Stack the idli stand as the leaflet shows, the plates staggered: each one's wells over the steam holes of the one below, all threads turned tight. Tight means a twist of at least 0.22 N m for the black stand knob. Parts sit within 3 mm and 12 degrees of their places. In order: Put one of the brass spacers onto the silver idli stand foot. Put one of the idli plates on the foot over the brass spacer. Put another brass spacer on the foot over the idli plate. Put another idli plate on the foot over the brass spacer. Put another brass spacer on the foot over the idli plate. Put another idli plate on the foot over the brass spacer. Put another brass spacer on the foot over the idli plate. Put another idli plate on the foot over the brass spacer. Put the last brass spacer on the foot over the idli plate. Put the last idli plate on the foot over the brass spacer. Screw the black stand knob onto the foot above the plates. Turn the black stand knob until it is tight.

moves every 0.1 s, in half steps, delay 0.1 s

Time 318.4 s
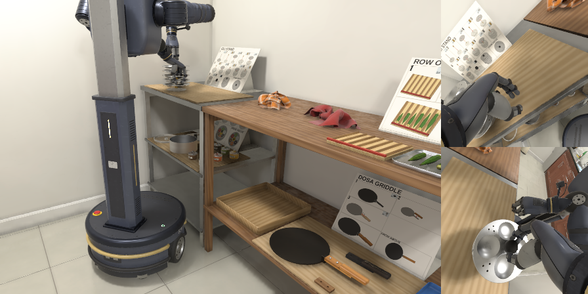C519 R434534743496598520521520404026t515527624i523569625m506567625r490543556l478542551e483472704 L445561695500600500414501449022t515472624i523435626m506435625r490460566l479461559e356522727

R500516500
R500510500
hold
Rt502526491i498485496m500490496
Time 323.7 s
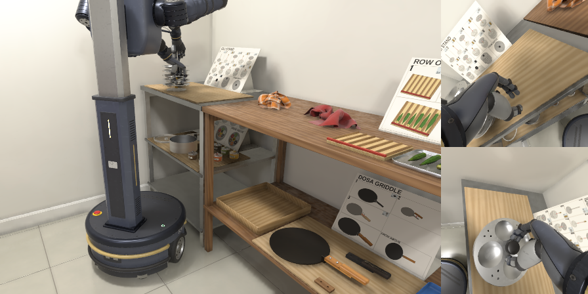C519 R435538743500598479503521598037t515520624i524573625m507573625r491539563l478540557e499456692 L445561695500600500414500449022t515472624i523435626m506435625r490460566l479461559e356522727

R498498499502406501500r499501502l501499502e529514481
R498500499502410501500
R498500499499414502500
R498500499499414502500r500500501
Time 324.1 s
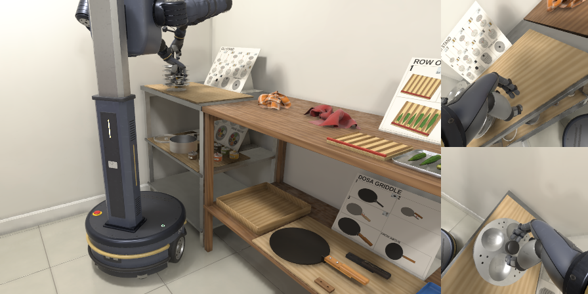C519 R435538743514598484438521576037t515520624i524573625m507573625r490540565l479539559e505460688 L445561695500600500414501449022t515472624i523435626m506435625r490460566l479461559e356522727

R499500497500412500500
R500502496500406500500
R498500495500400500500
R499500497500398500500
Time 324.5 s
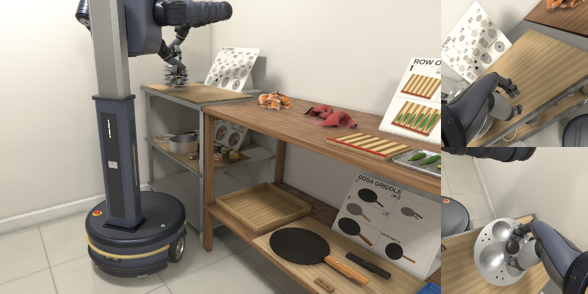C519 R435538743520598496404521519037t515520624i524573625m507573625r490540566l479539559e505470689 L445561695500600500414500449022t515472624i523435626m506435625r490460566l479461559e356522727

R499500497500396500500e459524534
R501500496501396498500
R501500496501396498500
R503502497500396500500e449504532
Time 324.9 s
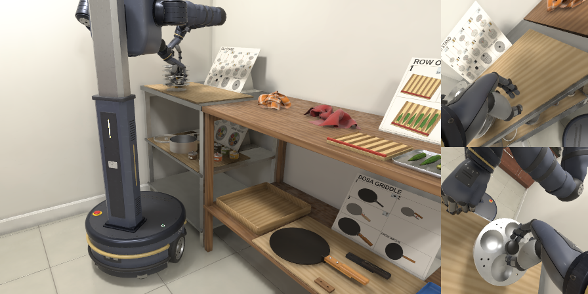C519 R435538743517598512419521445037t515520624i524573625m507573625r490540566l479539559e498476696 L445561695500600500414500449022t515472624i523435626m506435625r490460566l479461559e356522727

R503500499500396500500
R503500499501396498500
R503500499501398498500e460488519
R504500500501414498500
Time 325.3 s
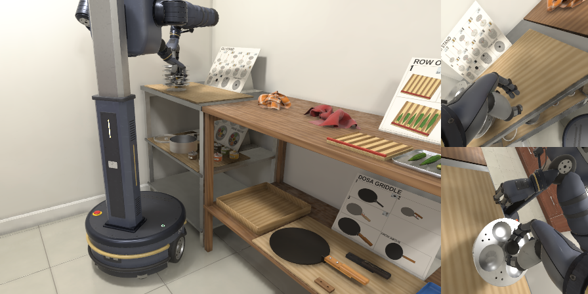C519 R435538743503598521483521404037t515520624i524573625m507573625r490540566l479539559e488477701 L445561695500600500414500449022t515472624i523435626m506435625r490460566l479461559e356522727

R504498501501438498500
R502500501498466499500
hold
hold
